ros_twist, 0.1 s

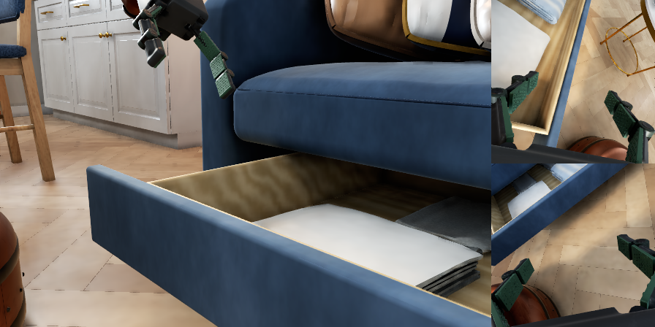R 470 -23 268, 27 72 -64, 90 -42 -9, 138. L 310 443 282, 71 -26 -66, 2 -92 38, 116. Camera 854 61 306, -73 64 -23, 66 75 0

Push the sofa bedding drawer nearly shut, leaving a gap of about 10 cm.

right_twist: {linear: {x: 0.000, y: 0.000, z: 0.000}, angular: {x: 0.00, y: 0.00, z: 0.00}}
right_gripper: {position: 0.138}
left_twist: {linear: {x: 0.089, y: -0.148, z: -0.085}, angular: {x: 0.27, y: 0.00, z: 0.54}}
left_gripper: {position: 0.076}
